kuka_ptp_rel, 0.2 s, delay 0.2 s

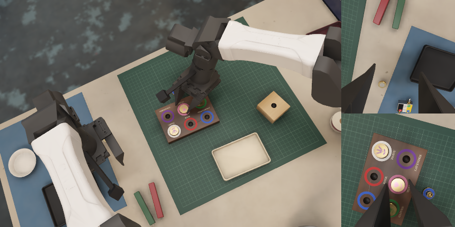R joints 31 50 55 67 71 104, 451 47 46, -7 34 -94, 95 31 4, 36. L joints 1 28 73 82 89 0, 398 293 108, -5 -1 -100, 1 100 -1, 75. Camera 175 161 853, 32 -9 -94, -55 -83 -11

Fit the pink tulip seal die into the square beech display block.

R: PTP_REL {A1 -0.01, A2 0.54, A3 0.00, A4 0.00, A5 -0.02, A6 0.00}
